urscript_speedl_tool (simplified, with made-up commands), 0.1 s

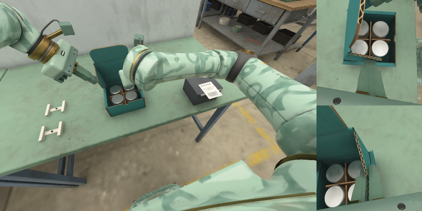R -81 299 348, -26 69 68, 93 -1 37, 2. L -223 276 309, 47 87 16, 18 8 -98, 0. Base. Head -20 54. Camera 422, 0 81 59, 100 0 0

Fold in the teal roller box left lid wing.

right: speedl(in_tool([-0.057, -0.015, 0.008, -0.13, 0.59, 0.17]), a=5)
right: rq_move(254)
left: speedl(in_tool([-0.004, 0.046, 0.038, 0.00, 0.00, 0.00]), a=5)
left: rq_move(255)
set_base([0.000, 0.000, 0.00])
set_head([0.00, 0.00])
